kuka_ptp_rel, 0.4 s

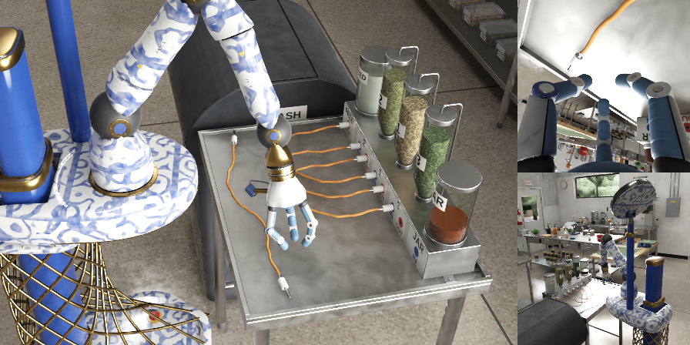R joints -16 30 -34 129 -10 10 -30, 448 -173 78, 19 -36 -91, 88 47 0, 36, tips 0 -26 146, 23 13 147, -23 13 147. Torso joints 536. Base. Camera 310 -1308 1205, 4 77 -63, 100 -4 2

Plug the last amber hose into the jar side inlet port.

PTP_REL {A1 7.43, A2 4.59, A3 0.17, A4 -2.35, A5 3.85, A6 0.16, A7 2.95}
GRIP(36.6)
